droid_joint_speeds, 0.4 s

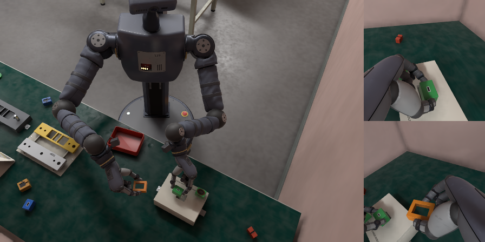R joints 65 28 -49 84 63 -55 62, 682 -30 159, 3 76 -64, 100 -4 0, 18, tips 15 24 124, 14 69 125, 6 45 62, -10 43 56, -22 41 51. L joints 51 15 -39 98 0 -98 106, 673 120 106, 55 -33 -77, -51 -86 0, 20, tips 15 -22 124, 15 -69 125, 6 -45 63, -10 -42 56, -22 -42 51. Torso joints 521. Camera 1066 70 1198, -54 5 -84, 2 100 5

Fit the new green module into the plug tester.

[0.00, 0.00, 0.00, 0.00, 0.00, 0.00, 0.00, 0.97, 0.000, 0.000, 0.000, 0.000, 0.000, 0.000, 0.000, 0.000, 0.000, 0.000, 0.000, 0.000, 0.000, 0.000, 0.000, -0.03, 0.04, 0.01, -0.07, -0.02, 0.11, 0.01, 0.96, 0.000, 0.000, 0.000, 0.000, 0.000, 0.000, 0.000, 0.000, 0.000, 0.000, 0.000, 0.000, 0.000, 0.000, 0.000, 0.000]
